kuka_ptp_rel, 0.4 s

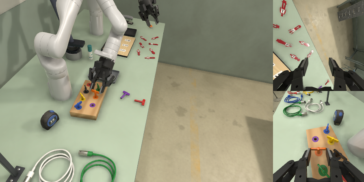R joints 83 57 60 131 -15 50 -115, 241 -327 83, -19 -71 -67, -97 26 0, 41. L joints 14 7 -6 131 -1 10 99, 459 180 210, 49 -19 -85, 74 -42 53, 56. Camera 442 -947 717, -2 71 -71, 99 11 9

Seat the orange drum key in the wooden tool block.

R: PTP_REL {A1 -0.85, A2 1.39, A3 -1.52, A4 -0.01, A5 -1.40, A6 -1.36, A7 0.12}
R: GRIP(33.0)
